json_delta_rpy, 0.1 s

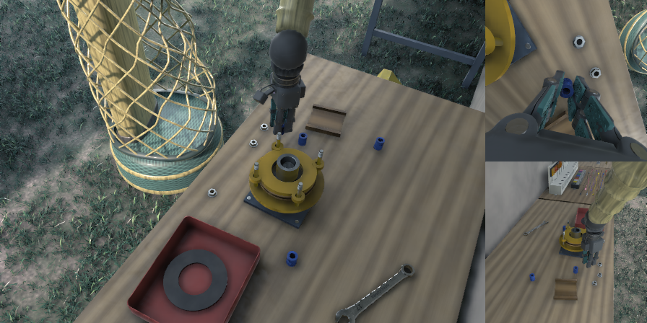R 591 -531 66, 0 0 -100, -41 91 0, 19. Camera 627 -1288 815, -12 63 -77, 98 18 0

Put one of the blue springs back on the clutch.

{"arm": {"position": {"x": -1.4, "y": -8.7, "z": 21.4}, "rotation": {"roll": 0.0, "pitch": -0.1, "yaw": 2.6}, "grip": 0.00}}
